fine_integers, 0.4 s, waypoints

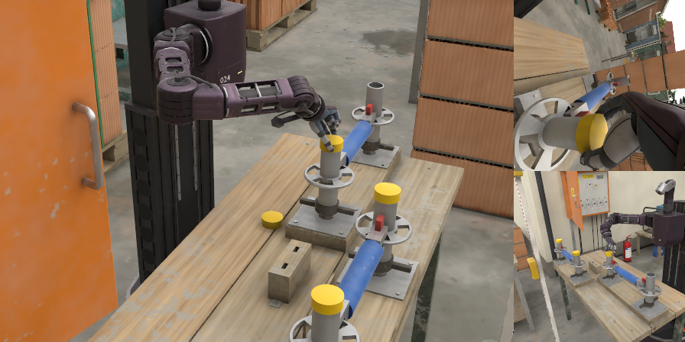R 474 -61 973, 43 23 -87, -46 89 1, 50, tips 11 8 105, 21 71 106, 5 71 105, -9 36 47, -18 35 42. Base. Camera 1259 -1416 1744, -52 70 -48, 80 60 1
47418,-6109,97313,-6290,25647,1767,5044,1099,790,10466,2063,7087,10559,548,7102,10521,-863,3620,4717,-1827,3531,4243,0,0,0

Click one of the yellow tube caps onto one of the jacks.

47424,-6116,97307,-6280,25647,1750,8015,1216,-871,10363,2011,8541,10559,549,8554,10514,-863,3470,4967,-1827,3431,4493,5,5,0
